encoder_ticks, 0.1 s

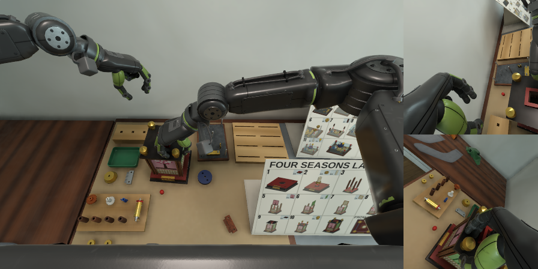R joints 89 20 -102 109 87 -42 -2, 354 81 213, 0 -1 -100, -1 100 -1, 37, tips 14 21 124, 24 73 125, 6 73 125, -10 40 66, -21 39 60. L joints 121 55 -124 104 112 -41 -11, 500 197 323, 1 -2 -100, -64 77 -2, 37, tips 15 -21 124, 24 -73 126, 6 -72 125, -10 -41 66, -21 -39 60. Torso joints 472. Base. Head 0 55. Camera 96 2 680, 57 0 -82, 0 -100 0
3062,2275,884,3284,3034,1572,2021,37,14,21,124,24,73,125,6,73,125,-10,40,66,-21,39,60,3423,2672,638,3233,3321,1584,1922,37,15,-21,124,24,-73,126,6,-72,125,-10,-41,66,-21,-39,60,472,0,0,2048,2049,2674

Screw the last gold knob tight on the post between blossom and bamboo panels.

2979,2249,987,3183,3202,1430,1651,37,14,21,124,24,73,125,6,73,125,-10,41,66,-21,39,60,3422,2672,638,3233,3322,1585,1921,37,15,-21,124,24,-73,126,6,-72,125,-10,-41,65,-21,-39,60,472,0,0,2048,2047,2673
